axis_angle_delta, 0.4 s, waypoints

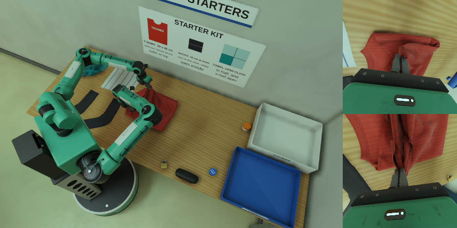R 462 103 935, 16 -26 -95, 42 -86 30, 3. L 668 194 935, 16 -28 -95, 40 -86 32, 4. Base. Camera 192 -672 2303, 31 37 -88, 80 -60 3

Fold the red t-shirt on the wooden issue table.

right position: -0.4 3.2 -4.0; rotation: -0.86 -0.49 0.11 5.3; gripper: 0.1
left position: -0.2 3.1 -4.0; rotation: -0.83 -0.54 0.11 5.4; gripper: 0.1
base: 0.0 0.0 0.0
